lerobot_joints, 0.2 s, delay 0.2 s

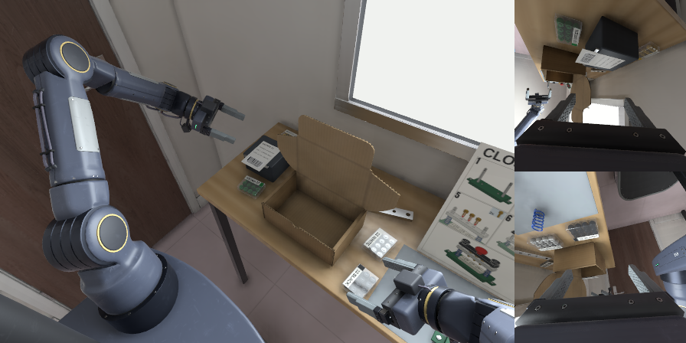R joints 29 30 -2 112 37 57 42, 392 -217 132, 9 78 -62, -99 15 5, 104. L joints 38 37 4 88 50 64 47, 532 309 183, 44 -78 -45, 89 46 7, 90. Torso joints 521. Base. Camera 104 -258 745, 44 52 -74, 67 -73 -11
{"right_j1.pos": 29.4, "right_j2.pos": 30.3, "right_j3.pos": -1.9, "right_j4.pos": 112.1, "right_j5.pos": 37.4, "right_j6.pos": 56.7, "right_j7.pos": 41.8, "right_grip.pos": 95, "left_j1.pos": 38.5, "left_j2.pos": 37.2, "left_j3.pos": 4.3, "left_j4.pos": 88.3, "left_j5.pos": 50.5, "left_j6.pos": 64.1, "left_j7.pos": 47.0, "left_grip.pos": 82, "t1.pos": 520.7, "forward.pos": 0.0, "left.pos": 0.0, "turn_left.pos": 0.0}

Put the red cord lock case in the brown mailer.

{"right_j1.pos": 20.8, "right_j2.pos": 33.9, "right_j3.pos": -5.6, "right_j4.pos": 109.7, "right_j5.pos": 29.4, "right_j6.pos": 45.0, "right_j7.pos": 47.3, "right_grip.pos": 95, "left_j1.pos": 23.6, "left_j2.pos": 46.2, "left_j3.pos": 0.2, "left_j4.pos": 75.7, "left_j5.pos": 40.6, "left_j6.pos": 58.6, "left_j7.pos": 60.8, "left_grip.pos": 82, "t1.pos": 520.8, "forward.pos": 0.0, "left.pos": 0.0, "turn_left.pos": 0.0}
